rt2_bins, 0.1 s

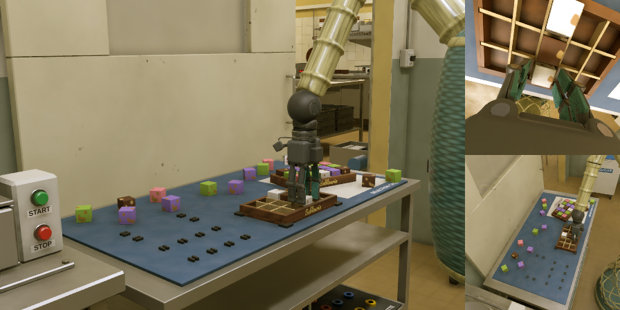R 531 -73 60, 0 0 -100, -16 -99 0, 52. Camera -28 1115 427, 54 -82 -19, -84 -55 -2

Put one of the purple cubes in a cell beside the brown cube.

0 128 128 131 128 128 128 136
